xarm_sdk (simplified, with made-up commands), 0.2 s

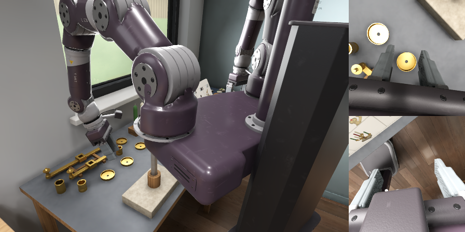R 311 -385 239, 0 0 -100, 0 -100 0, 94. L 376 208 107, -22 -32 -92, -83 55 1, 44. Base. Camera -255 400 582, 72 -54 -44, -58 -81 5
right.set_servo_cartesian([311.2, -385.0, 238.6, -179.9, 0.1, 0.0])
right.set_gripper_position(850)
left.set_servo_cartesian([376.3, 207.7, 107.2, 179.5, -22.9, -123.4])
left.set_gripper_position(394)
base.move(0.0, 0.0, 0.0)

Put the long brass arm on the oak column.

right.set_servo_cartesian([311.3, -384.9, 238.6, -179.9, 0.1, 0.0])
left.set_servo_cartesian([427.0, 238.6, 104.3, 182.1, -23.9, -106.4])
base.move(-0.1, 0.0, 0.0)
